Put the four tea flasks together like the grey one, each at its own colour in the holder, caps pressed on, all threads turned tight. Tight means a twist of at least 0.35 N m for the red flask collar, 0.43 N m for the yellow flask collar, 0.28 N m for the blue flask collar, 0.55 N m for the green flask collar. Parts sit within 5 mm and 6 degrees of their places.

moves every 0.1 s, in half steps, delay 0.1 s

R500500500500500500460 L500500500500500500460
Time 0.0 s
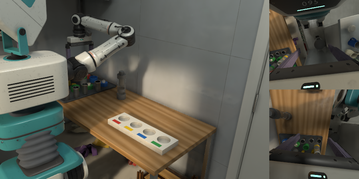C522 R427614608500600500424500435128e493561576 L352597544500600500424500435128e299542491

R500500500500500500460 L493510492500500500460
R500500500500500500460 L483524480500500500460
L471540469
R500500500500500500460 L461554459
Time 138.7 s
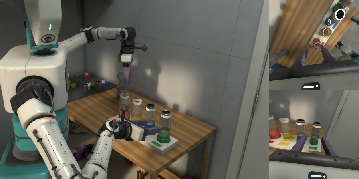C522 R527642493565531569573500431068e472622372 L494622559501600499491500400059e440567607

L435510581
L434510583
L434510583
L432510582
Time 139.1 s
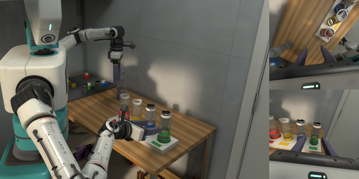C522 R527642493565531569573500431068e472622372 L480624577501600499491499400059e420572616

L433512580
L433512580
L435512581
L435512581
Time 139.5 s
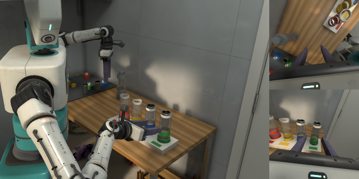C522 R527642493565531569573500431068e472622372 L465627595501600499491499400059e399579619

L433514580
L433514580
L433516580e433526478
L435518581e441530478
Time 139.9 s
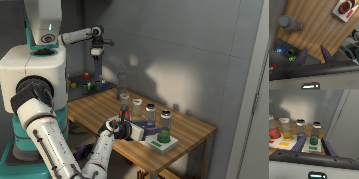C522 R527642493565531569573500431068e472622372 L450630613500600499491499400059e380585616

L436522579e444520477
L434528578e445504475
L435532576e451492477
L443534569e461492479
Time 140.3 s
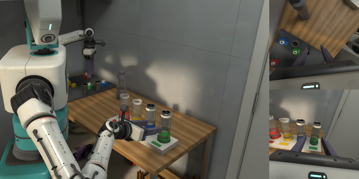C522 R527642493565531569573500431068e472622372 L436635630500600499491499400059e368589611

L449540561e470492484
L462544546e478500486
L475542530
L489534517
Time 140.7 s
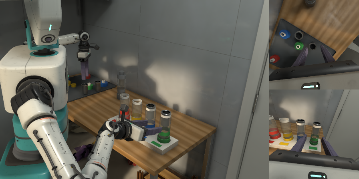C522 R527642493565531569573500431068e472622372 L426644642500600499491499400059e361588607

L494528506
L499514502
hold
hold
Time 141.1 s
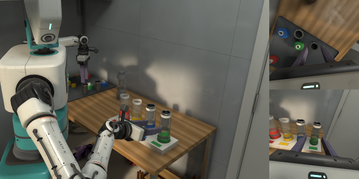C522 R527642493565531569573500431068e471621372 L425649643500600500491500400059e360587607

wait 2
L500512500
L500526500
L500530500
L500526500
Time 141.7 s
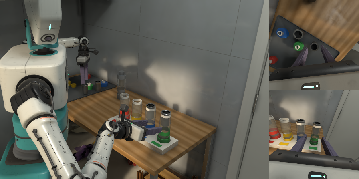C522 R527642493565531569573500431068e471621372 L425652643500600500491500400059e359587606

L500520500
L500514500
L500508500
hold
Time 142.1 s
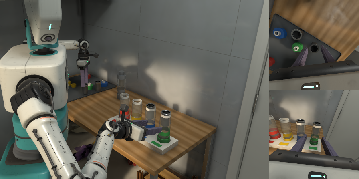C522 R527642493565531569573500431068e471621372 L425656643500600500491500400059e359587606

hold
L501500498500500500473
hold
L500500500
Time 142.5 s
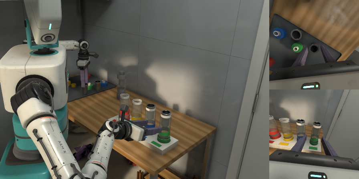C522 R527642493565531569573500431068e471621372 L425657643500600500491500400059e359587606

hold
hold
hold
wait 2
L506476494
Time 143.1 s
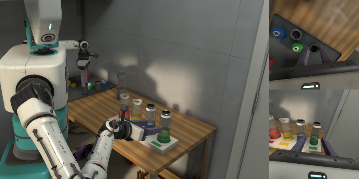C522 R527642493565531569573500431068e471621372 L425657643500600500491500400044e359587606

L515454485e505506503
L532446465
L549448447
L560454434
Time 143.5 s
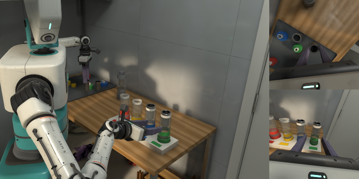C522 R527642493565531569573500431068e471621372 L430647638500600500491500400044e361588607

L563458427
L564462425
L564462425e557496525
L564462425
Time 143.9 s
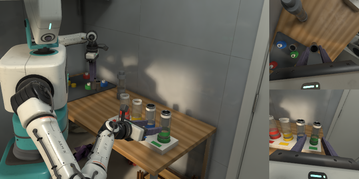C522 R527642493565531569573500431068e471621372 L444638622500600500491500400044e369585612

L563460425
L562460422
L561460424
L563460425
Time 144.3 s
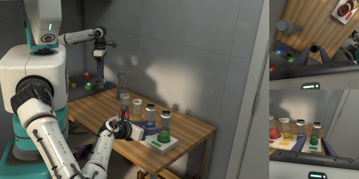C522 R527642493565531569573500431068e472622372 L457629605500600500491500400044e384583617

L563460425
L561460424
L559460423e591468494
L560462421
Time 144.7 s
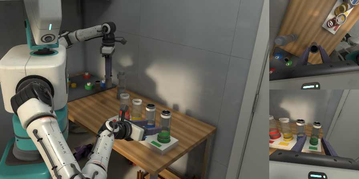C522 R527642493565531569573500431068e472622372 L471621588500600500491500400044e404578619

L562462422
L562466422
L560468421e588466465
L559470418e579450458
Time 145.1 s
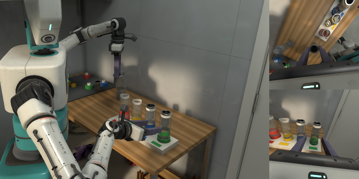C522 R527642493565531569573500431068e472622372 L484613571499600500491500400044e425571614

L562472417e575450452
L562478417e576464445
L562486417e574476442
L557496422
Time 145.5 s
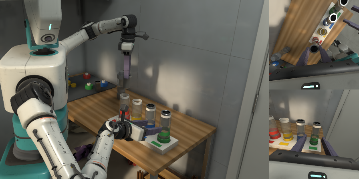C522 R527642493565531569573500431068e472622372 L497607553499600500491500400044e443561604

L552506428
L542518443
L530526460
L517528477
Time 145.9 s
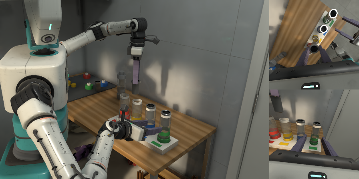C522 R527642493565531569573500431068e472622372 L507609538499600500491500400044e456559592

L507524490
L502512496
hold
L500500500
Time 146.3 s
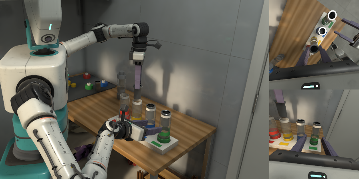C522 R527642493565531569573500431068e472622372 L509613536500600500491500400044e458561590

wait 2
L500508500
L498514499
L499520502
L500526500
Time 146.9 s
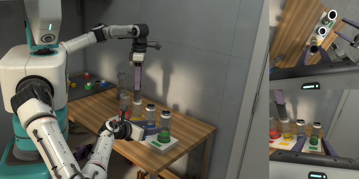C522 R527642493565531569573500431068e472622372 L509615536500600500491500400044e458562590

L500538500
L500548500
L500550500
L500548500
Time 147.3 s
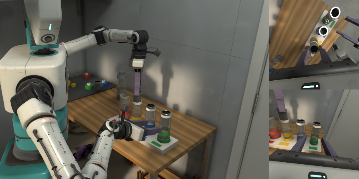C522 R527642493565531569573500431068e472622372 L509623536500600500491500400044e459566591

L500538500
L500524500
L500510500
hold
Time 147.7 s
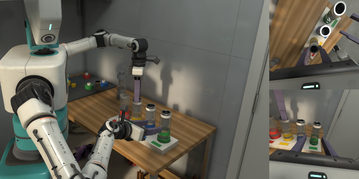C522 R527642493565531569573500431068e472622372 L509631536500600500491500400044e459570592

L500500500
hold
L500500500500500500515
hold
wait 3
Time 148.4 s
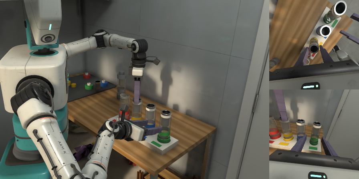C522 R527642493565531569573500431068e472622372 L509632536500600500491500400058e459570592

hold
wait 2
L497476505
L493454512
L484450530
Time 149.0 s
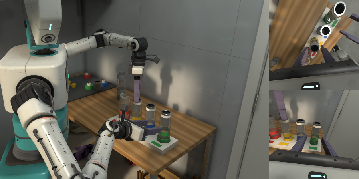C522 R527642493565531569573500431068e472622372 L509628537500600500491500400059e459569592

L474460549
L463476573e446490546
L456490588
L452500595
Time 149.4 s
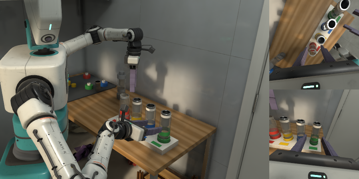C522 R527642493565531569573500431068e472622372 L502621550500600500491500400059e450566599

L449506595
L449508595
L450510594
L450512594
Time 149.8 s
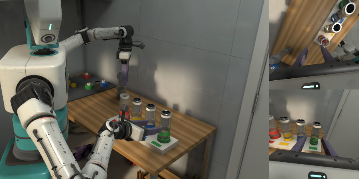C522 R527642493565531569573500431068e472622372 L491622571501600499491499400059e433570611

L450512594502500501500
L450510594
L450512594
L450512594
